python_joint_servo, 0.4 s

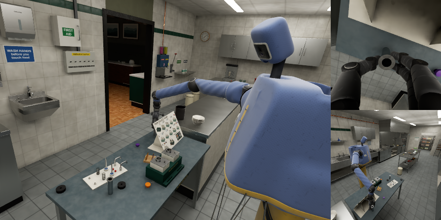R joints 85 48 -123 42 -62 23 -5, 850 -780 110, 0 0 -100, -10 99 0, 20, tips 0 -23 176, 15 20 178, -15 19 178. Torso joints 906. Base. Camera 250 842 921, 28 -90 -34, -94 -32 8
arm.servo_j([1.490, 0.836, -2.139, 0.738, -1.074, 0.404, -0.082])
arm.gripper.move(0.020)
arm.move_thumb(0.000, -0.023, 0.176)
arm.move_index(0.015, 0.020, 0.178)
arm.move_middle(-0.015, 0.019, 0.178)
torso.move(0.906)
base.move(0.000, 0.000, 0.000)

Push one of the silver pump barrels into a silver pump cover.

arm.servo_j([1.609, 0.881, -2.129, 0.919, -1.147, 0.327, -0.002])
arm.gripper.move(0.003)
arm.move_thumb(0.000, -0.003, 0.168)
arm.move_index(0.015, 0.002, 0.171)
arm.move_middle(-0.015, 0.004, 0.173)
torso.move(0.907)
